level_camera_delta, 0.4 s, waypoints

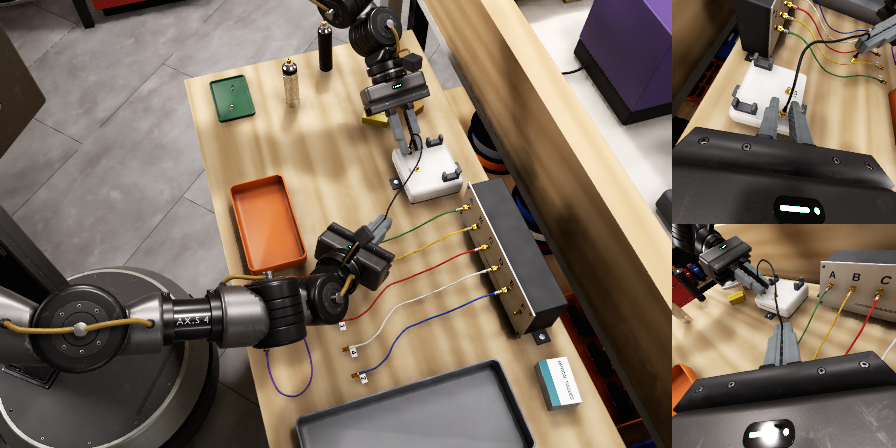R 64 879 522, 50 34 79, 84 0 -54, 1. L 122 901 698, 31 59 -75, -93 1 -38, 15. Camera 1758, -1 86 51, 100 1 0

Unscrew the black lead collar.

R500500500500500500499 L500499501500527501485
